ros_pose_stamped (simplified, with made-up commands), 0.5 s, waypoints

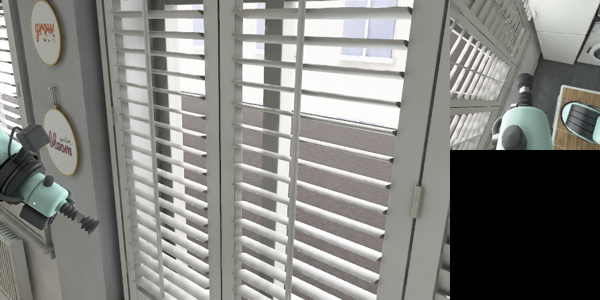R 424 -114 1514, 40 -74 -54, -91 -40 -12, 40. Camera 150 -539 1772, 75 58 -31, 61 -79 -1
pose: {position: {x: 0.4242, y: -0.1145, z: 1.5141}, orientation: {x: 0.721, y: -0.503, z: 0.426, w: 0.214}}
gripper: {position: 0.0400}

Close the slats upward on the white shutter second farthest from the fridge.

pose: {position: {x: 0.4594, y: -0.1043, z: 1.5125}, orientation: {x: 0.726, y: -0.466, z: 0.459, w: 0.214}}
